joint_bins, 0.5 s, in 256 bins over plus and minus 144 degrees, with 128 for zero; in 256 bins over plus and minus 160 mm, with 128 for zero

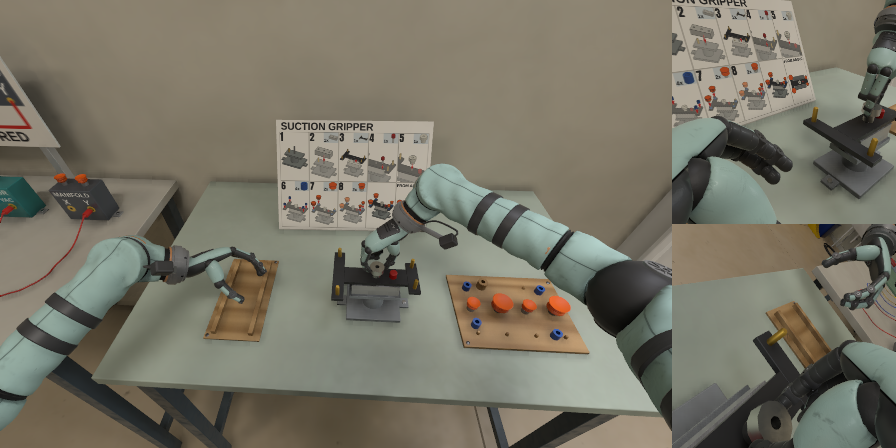R joints 66 33 -58 69 125 -84 -40, 510 -55 129, 1 -1 -100, -20 98 -2, 13, tips 12 21 104, 13 58 105, 5 36 62. L joints 17 47 -14 103 110 -68 33, 439 187 151, -26 -72 -65, -94 34 0, 55, tips 12 -6 105, 18 -73 106, 3 -73 106. Torso joints 340. Base. Camera 99 6 626, 73 4 -68, 6 -100 0

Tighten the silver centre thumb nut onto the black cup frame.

127 136 120 152 81 142 206 0 129 133 127 129 123 126 128 128 125 128 128 128 128 128 128 128 174 128 128 128 128 128 128 128 128 128 128 128 128 128
